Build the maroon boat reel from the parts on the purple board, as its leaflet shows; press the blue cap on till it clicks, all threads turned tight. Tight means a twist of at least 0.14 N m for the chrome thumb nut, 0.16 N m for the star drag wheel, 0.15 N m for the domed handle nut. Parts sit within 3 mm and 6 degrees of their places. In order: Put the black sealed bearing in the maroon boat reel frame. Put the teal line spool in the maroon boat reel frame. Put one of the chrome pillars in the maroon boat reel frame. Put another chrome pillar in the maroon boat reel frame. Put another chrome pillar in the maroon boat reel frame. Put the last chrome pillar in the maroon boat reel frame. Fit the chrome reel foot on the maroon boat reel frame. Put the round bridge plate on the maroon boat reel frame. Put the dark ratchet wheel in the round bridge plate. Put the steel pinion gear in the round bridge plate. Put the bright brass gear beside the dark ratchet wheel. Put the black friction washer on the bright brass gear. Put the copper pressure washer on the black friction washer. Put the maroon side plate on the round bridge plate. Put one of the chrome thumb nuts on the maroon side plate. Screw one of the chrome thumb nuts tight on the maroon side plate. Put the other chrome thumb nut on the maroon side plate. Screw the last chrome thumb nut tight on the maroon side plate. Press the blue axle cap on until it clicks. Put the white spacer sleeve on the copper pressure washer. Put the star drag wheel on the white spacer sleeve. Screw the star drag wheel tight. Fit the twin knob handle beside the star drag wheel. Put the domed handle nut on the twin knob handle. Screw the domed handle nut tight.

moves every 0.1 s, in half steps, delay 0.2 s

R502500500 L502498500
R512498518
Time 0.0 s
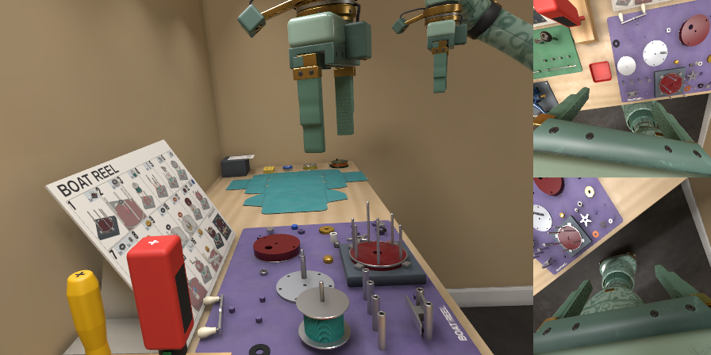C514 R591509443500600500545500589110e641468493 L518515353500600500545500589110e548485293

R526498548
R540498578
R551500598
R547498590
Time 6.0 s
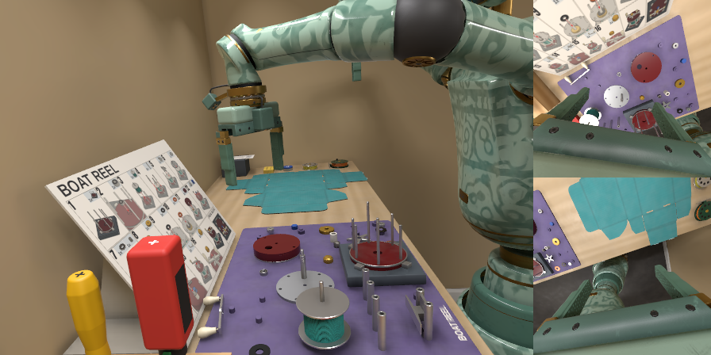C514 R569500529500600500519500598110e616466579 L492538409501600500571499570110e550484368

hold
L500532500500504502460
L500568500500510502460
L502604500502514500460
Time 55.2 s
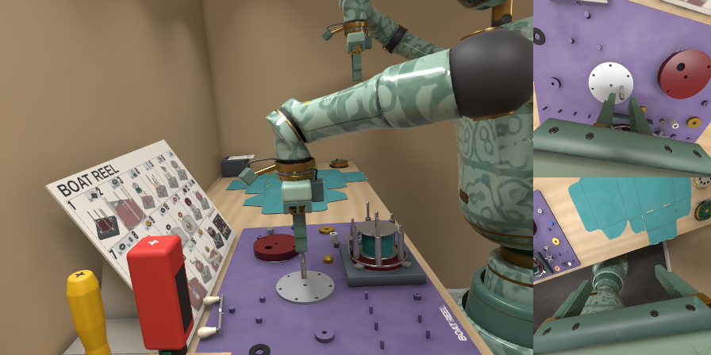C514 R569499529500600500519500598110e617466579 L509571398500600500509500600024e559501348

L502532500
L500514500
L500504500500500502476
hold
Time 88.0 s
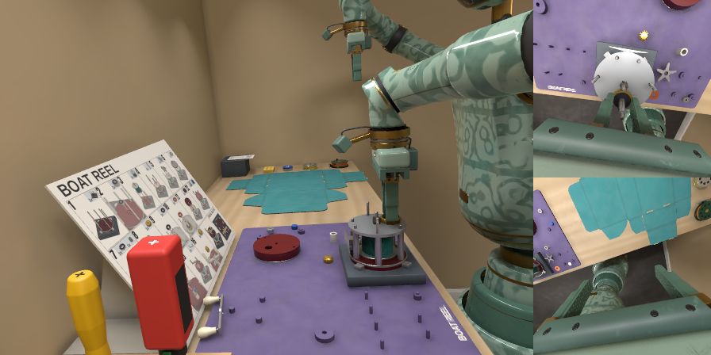C514 R569499529500600500519500598110e617466579 L551561404500600500517500599029e572494335

hold
L502494500
L502470500
L502442502500502500500
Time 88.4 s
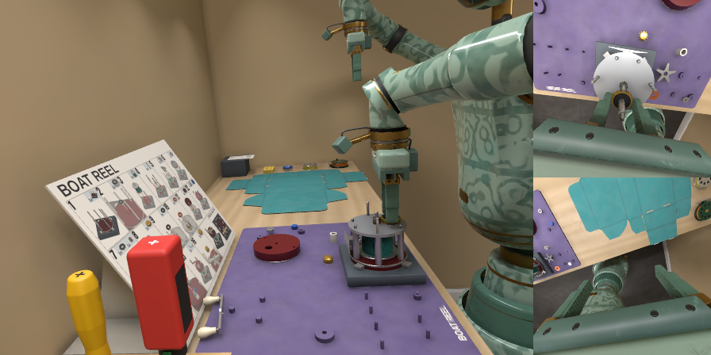C514 R569499529500600500519500598110e617466579 L551561404500600501517499599037e572494335

L503418510498514500500
L509412519498530500507
L512430529498544500500
L513458537500556500500
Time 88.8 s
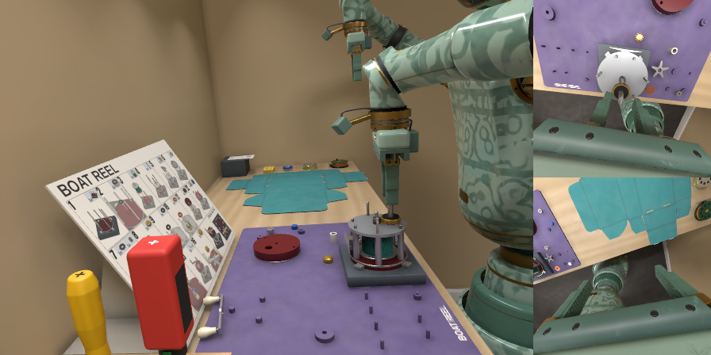C514 R569499529500600500519500598110e617466579 L552550404500600501521499598037e573490336

L517492543500566500500
L518518550500574500500
L520548554500580500500
L520572554500580500500
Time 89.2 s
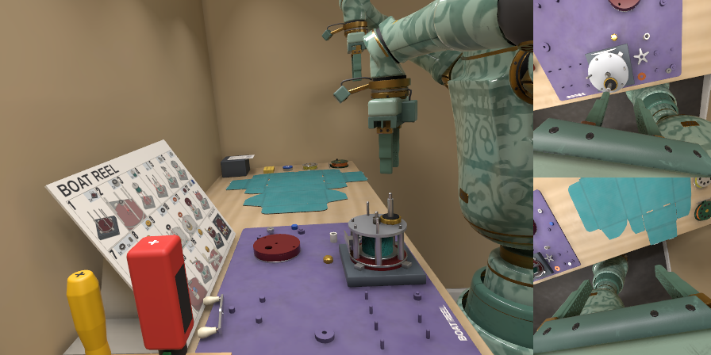C514 R569499529500600500519500598110e617466579 L555541413499600500562500578044e566485343

L518596548500572500500
L515610539502560500500
L512610527502542500500
L509600517502526500500
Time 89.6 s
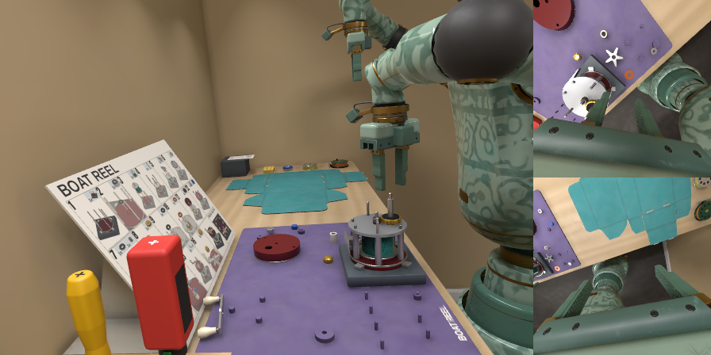C514 R569499529500600500519500598110e617466579 L558558424500600499594501534044e555497354

L505576508502512500500
L502550502502504502500
L500524500
hold
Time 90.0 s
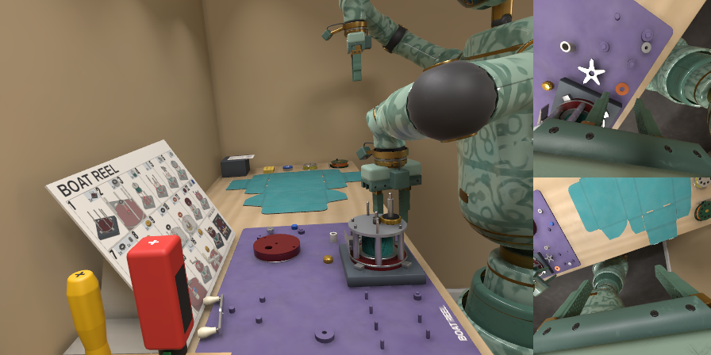C514 R569499529500600500519500598110e617466579 L560576427500600500598500517044e554508357

hold
hold
L502520500
L502538502
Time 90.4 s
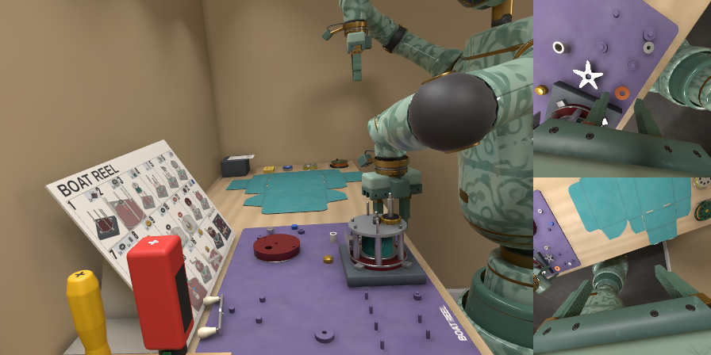C514 R569499529500600500519500598110e617466579 L560579427499600500599501517044e554510357

L500538500
L500526500500500500500
L500514500
L500504500500500500496
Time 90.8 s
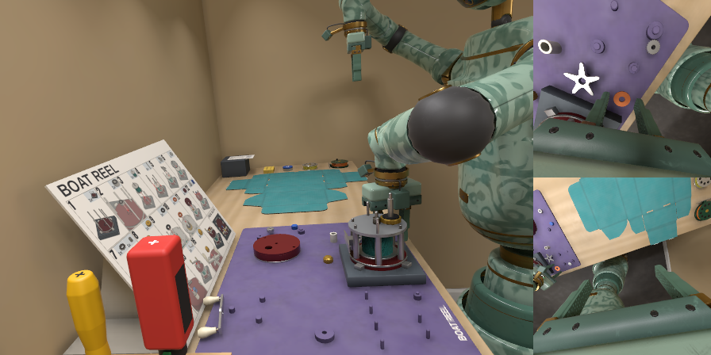C514 R569499529500600500519500598110e617466579 L560585427500600500599501517044e554514357

hold
L500502500500500500496
hold
L502502500500500500496
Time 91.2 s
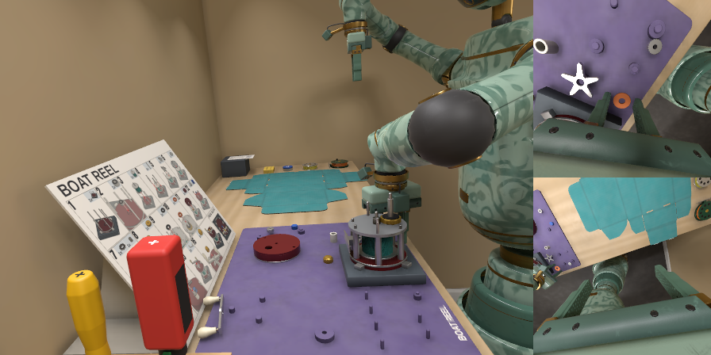C514 R569499529500600500519500598110e617466579 L560586427500600500599500517036e554515358

hold
L502502500500500500496
hold
L502502500500500500496
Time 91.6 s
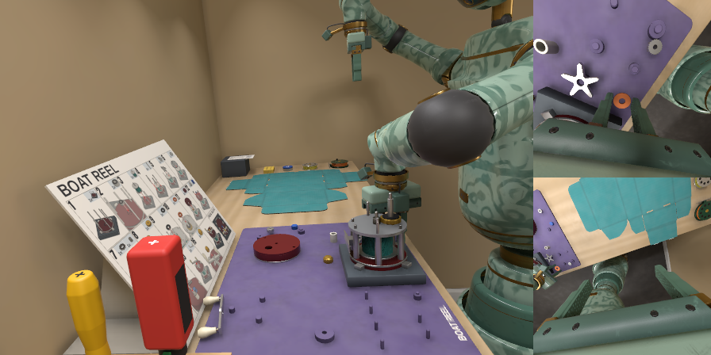C514 R569499529500600500519500598110e617466579 L560586427500600499599500517029e554515358

hold
L500496500
L500470498
L500434498
L498398494500496500500
L497378486500492500500
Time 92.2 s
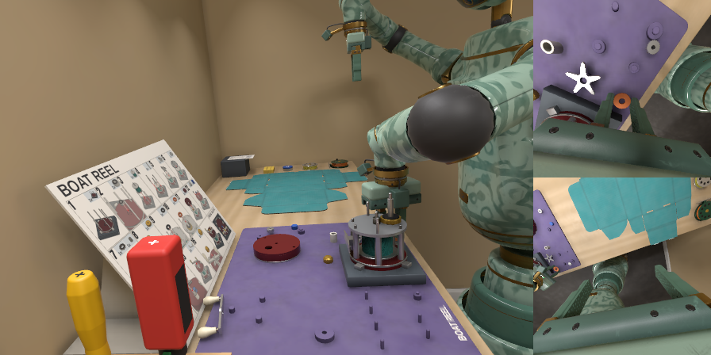C514 R569499529500600500519500598110e617466579 L560582427500600500599500517029e554514357

L492370473498484498500
L489376461498476498500
L482394446498466500500
L477420432498458500500
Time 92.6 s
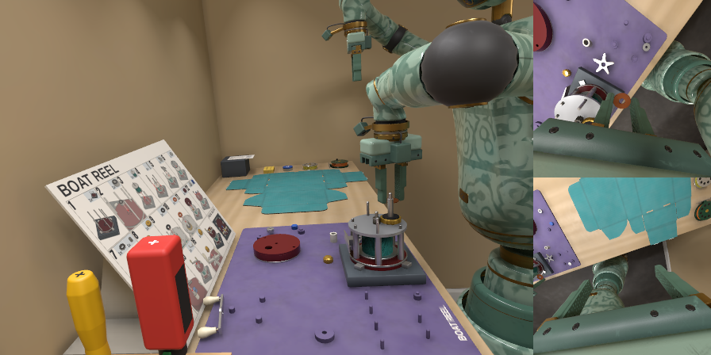C514 R569499529500600500519500598110e617466579 L558554422500600500596500528029e558493350

L476456426500454498500
L477488428500454498500
L482514446498466500500
L488524467498480500500
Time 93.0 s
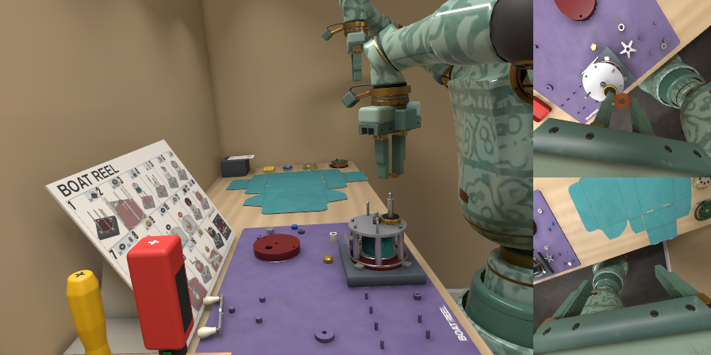C514 R569499529500600500519500598110e617466579 L553543408500600501583499556029e571489337

L495518486498490500500
L498506496
hold
hold
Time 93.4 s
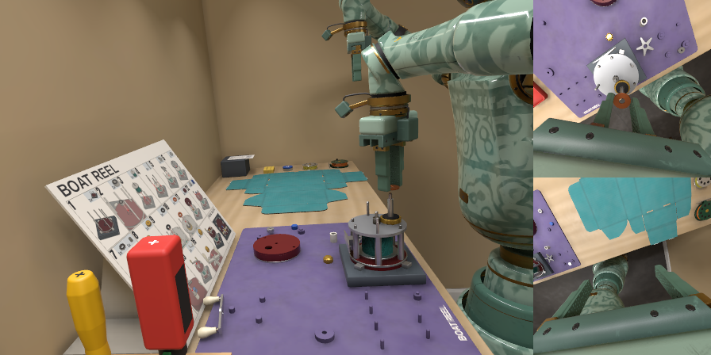C514 R569499529500600500519500598110e617466579 L551547403500600500577500564029e573491335

L500510500502500500490
L500520502
L500522500
L502520500500500502500
L502518500
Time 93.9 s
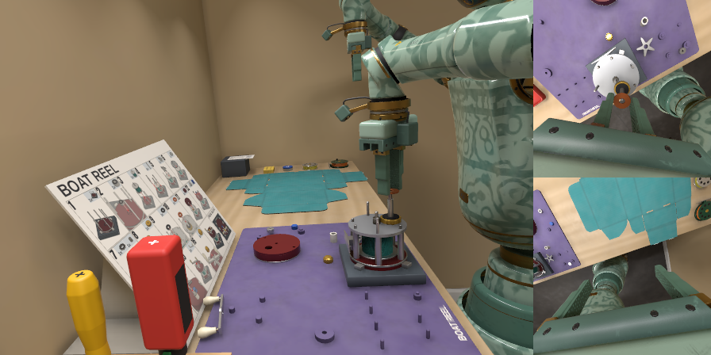C514 R569499529500600500519500598110e617466579 L551549404500600501577499564028e573493335

L500514500
hold
hold
hold
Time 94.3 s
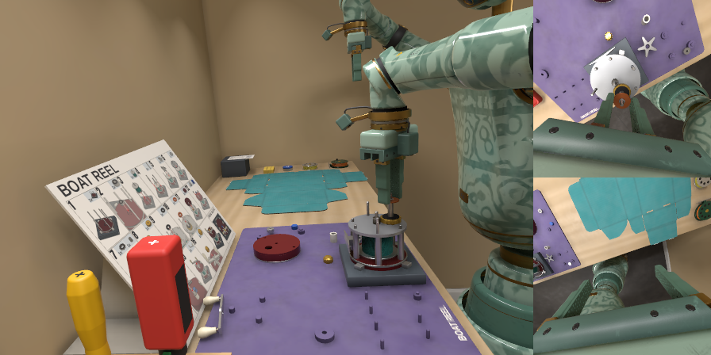C514 R569499529500600500519500598110e617466579 L551553404500600500577500564028e573494335

L502518500
L502536500
L500536500
L500522500
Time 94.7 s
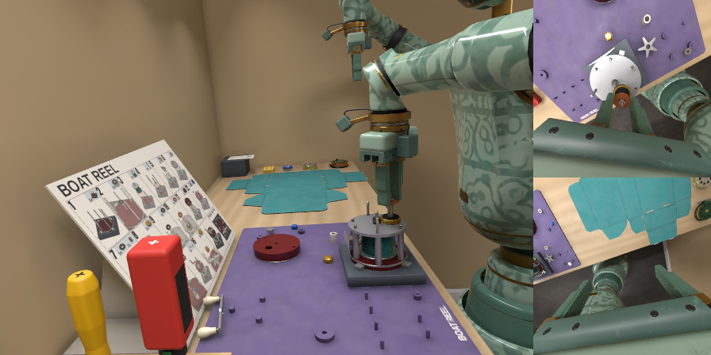C514 R569499529500600500519500598110e617466579 L551556404500600500577500564028e573496335

L502510500
L502504500500500500510
L500500500500500500509
L500500500
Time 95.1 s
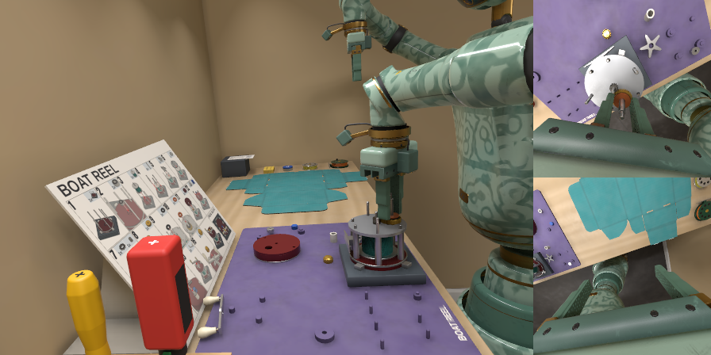C514 R569499529500600500519500598110e617466579 L551560404499600500577500564029e573498335

hold
L502494500
L500468500
L498438500
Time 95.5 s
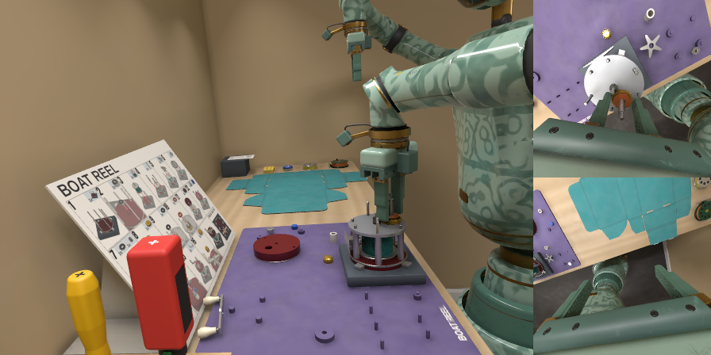C514 R569499529500600500519500598110e617466579 L551560404499600500577500564037e572498335

L488424505500504500500
L475426512500508500540
L456448523498512500540
L437474533498518500540
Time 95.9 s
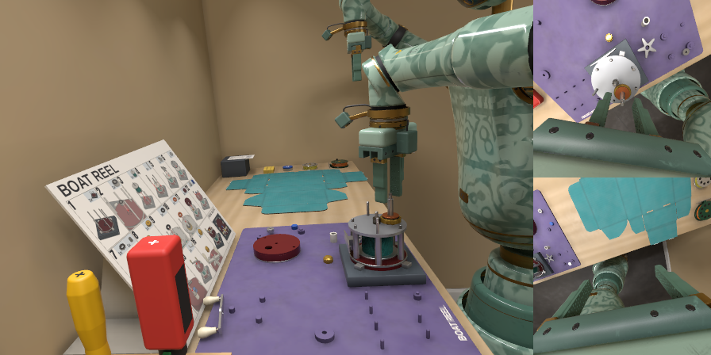C514 R569499529500600500519500598110e617466579 L550550404499600501577500563037e573493335

L414506544500524498540
L400532551500528500500
L396554552500530502500
L396568552500530502500
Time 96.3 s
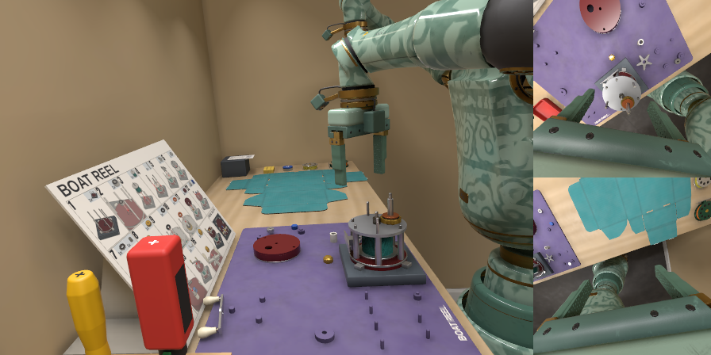C514 R569499529500600500519500598110e617466579 L534544412501600500586499551110e561491348

L400578551502528502500e450550574
L404584549502528502500e458552577
L412588543502526504500
L423584538502522504500
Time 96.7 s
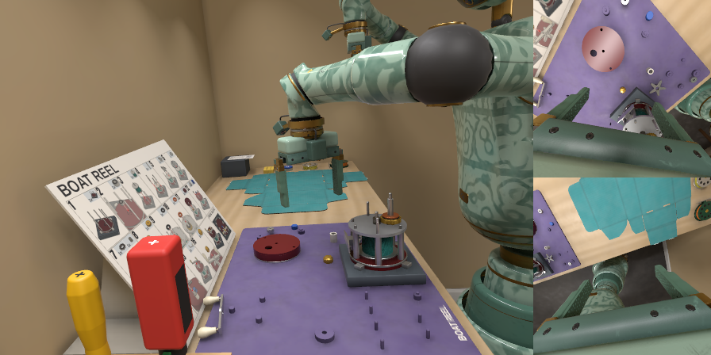C514 R569499529500600500519500598110e617466579 L513559423501600500595499532110e549501364

L446568526500514504500
L469548516500508504500
L487526507
hold
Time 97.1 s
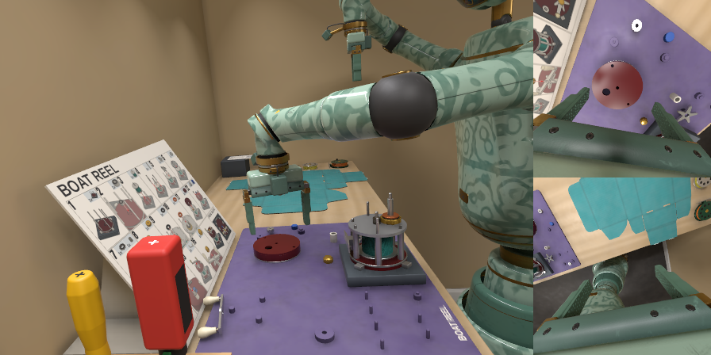C514 R569499529500600500519500598110e617466579 L499573429501600500598499519110e546509375

hold
hold
L498520498
L498540498
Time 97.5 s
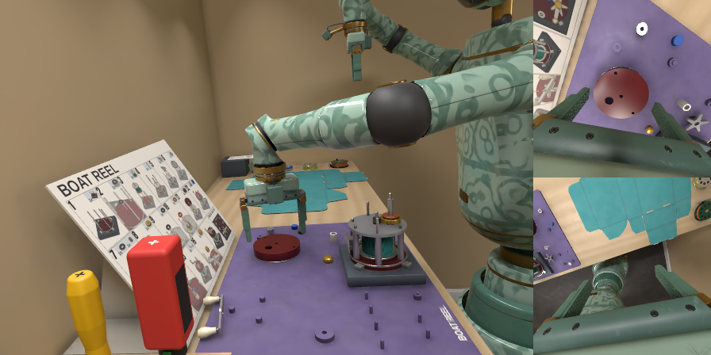C514 R569499529500600500519500598110e617466579 L498577430500600500598500517110e546511377

L498542498
L500528500
L502514500
L502504500500502500484
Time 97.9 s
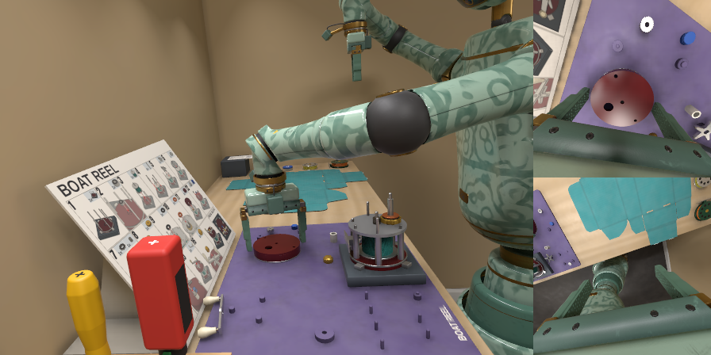C514 R569499529500600500519500598110e617466579 L497584430500600500598500518110e546515378

hold
hold
hold
hold
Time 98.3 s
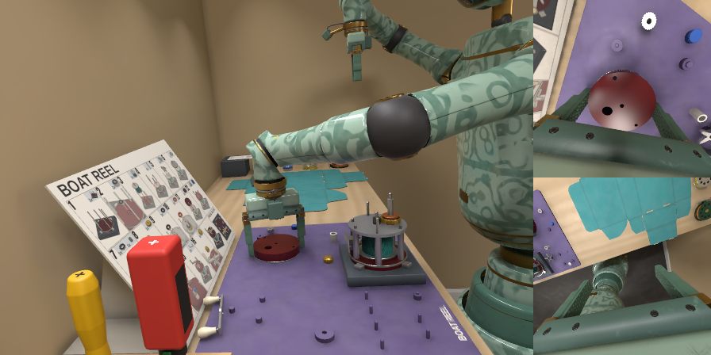C514 R569499529500600500519500598110e617466579 L497585430500600500599500517102e546516379

hold
L500494498500498500500
L504472496500494500500
L513444493500484500500
L536420481500454500500
L559408468500424500500
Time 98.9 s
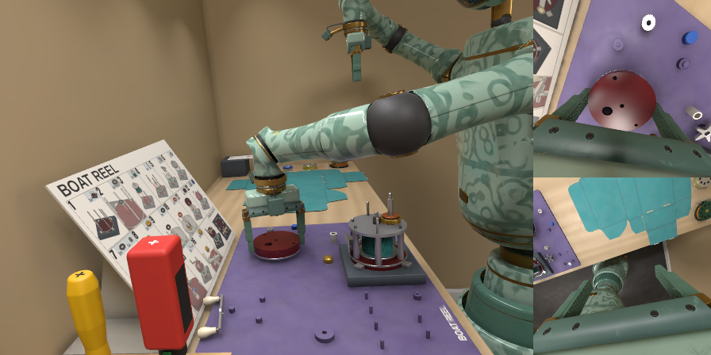C514 R569499529500600500519500598110e617466579 L498579429500600500597500522102e546513376

L573406459500404498500
L577412458500396496500e531422432
L580420456500394496500e537424437
L580426456500394496500e543430441
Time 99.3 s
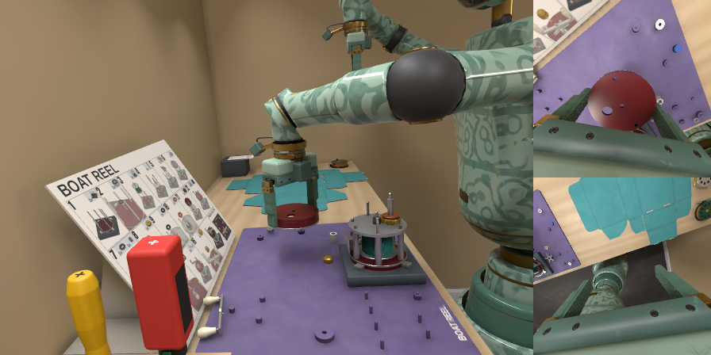C514 R569499529500600500519500598110e617466579 L512560422498600500565501576102e551498361

L580432456500394496500
L580438456500394498500
L580448456500394498500
L577458458500396498500
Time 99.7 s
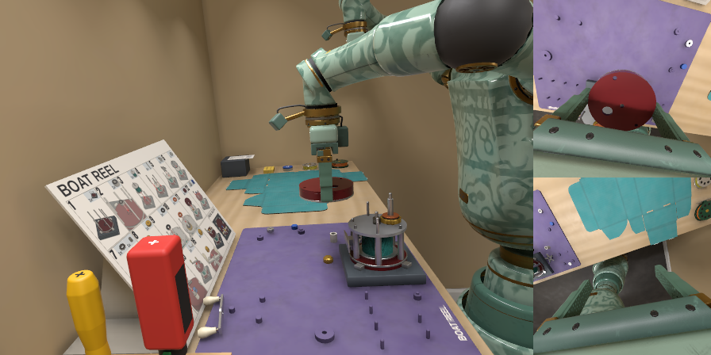C514 R569499529500600500519500598110e617466579 L526548414499600501502499600102e558487351

L567478463500410498500
L556500470500426498500
L538530481500450496500
L521554490500472498500
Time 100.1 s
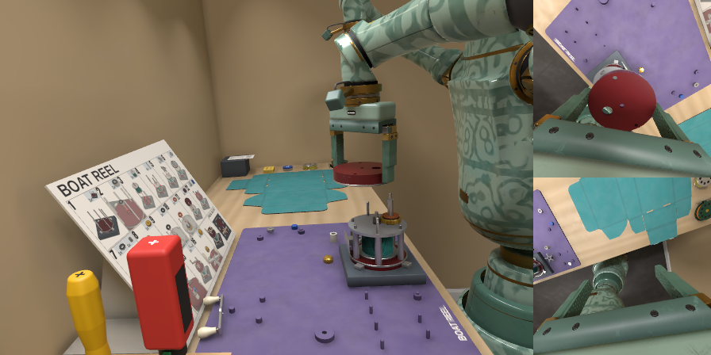C514 R569499529500600500519500598110e617466579 L542541405499600501433498574102e572481339

L508558497500488498500
L504546498500496500500
L502526500
hold
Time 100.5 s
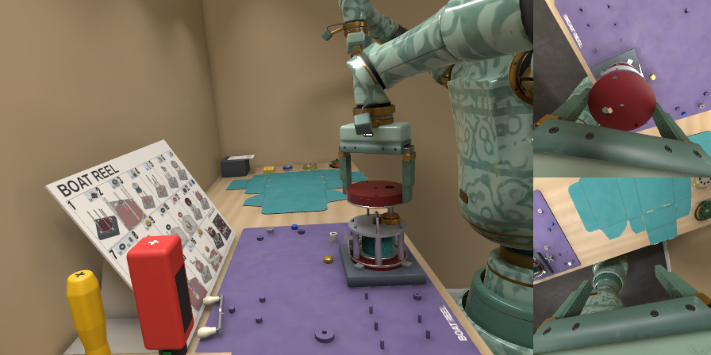C514 R569499529500600500519500598110e617466579 L545552404500600500424500565102e572485338

hold
hold
L500508500
L502520498498500500500
L502528498
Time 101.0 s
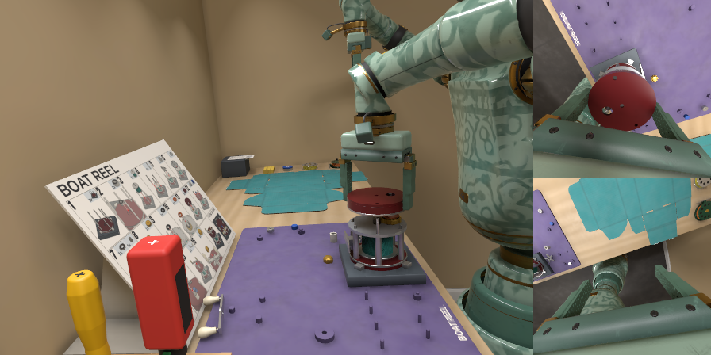C514 R569499529500600500519500598110e617466579 L545554404500600500424499565102e572486338

L500530500
L500526500
L502518500
L502508500
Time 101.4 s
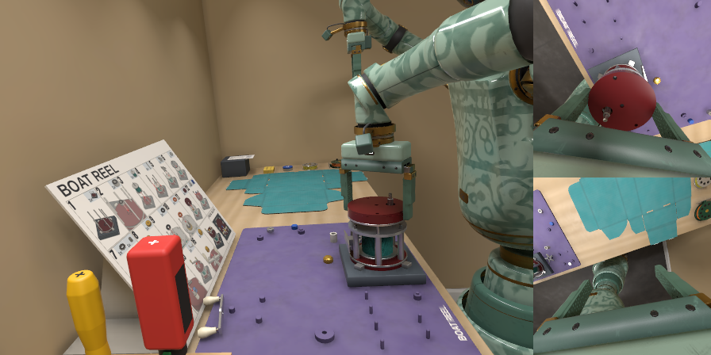C514 R569499529500600500519500598110e617466579 L545559404500600499424500565102e570488338

hold
hold
L500500500500500500510
hold
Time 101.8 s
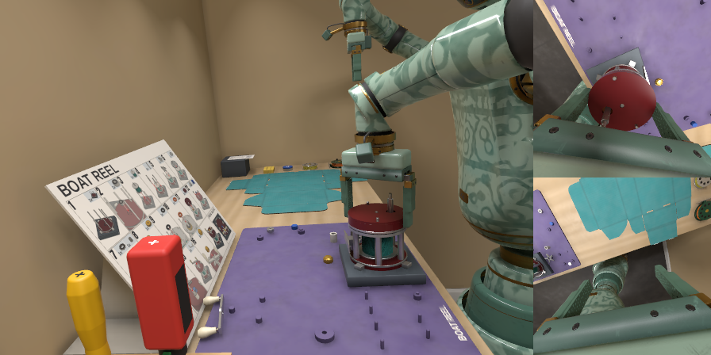C514 R569499529500600500519500598110e617466579 L545562404500600499424500565102e570489339

hold
hold
L502494500
L502468500
L498440502
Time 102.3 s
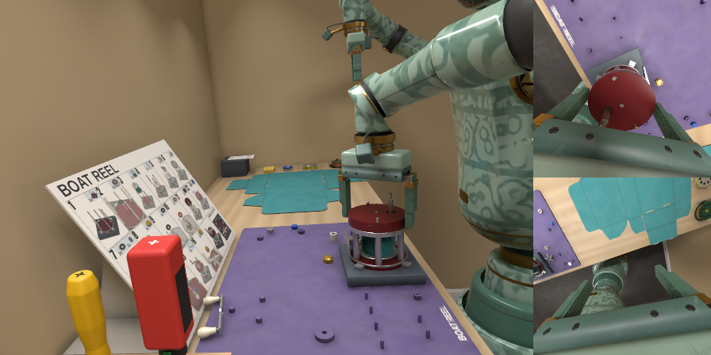C514 R569499529500600500519500598110e617466579 L545562404500600499424500565110e570489339

L493426510
L485426519500502500460
L467442536500504500460
L452464551500504500460
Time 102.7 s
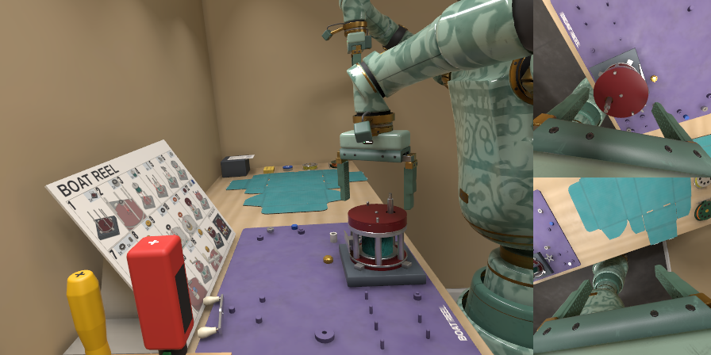C514 R569499529500600500519500598110e617466579 L544552405500600500424500565110e571484339

L437490569500506500461
L426512583500508500500
L417534590500508500500
L415550592502508500500
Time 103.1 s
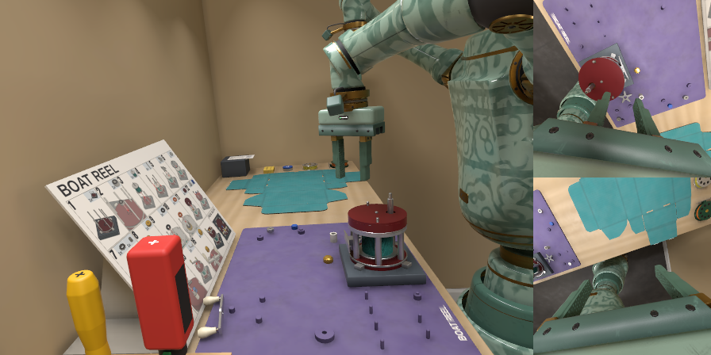C514 R569499529500600500519500598110e617466579 L535543415500600500426500567030e563478349

L417562590502508502500
L419568588502508504500
L421572586502508504500
L424576582502508502500
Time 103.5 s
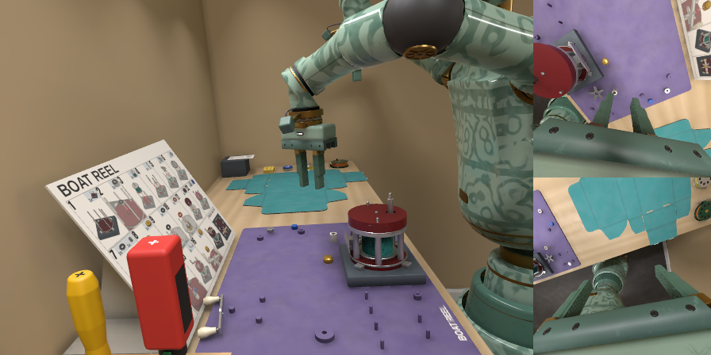C514 R569499529500600500519500598110e617466579 L517553434501600499430501571031e549483372

L428580577502508502500
L437578567502506504500
L456564547502504504500
L474544528
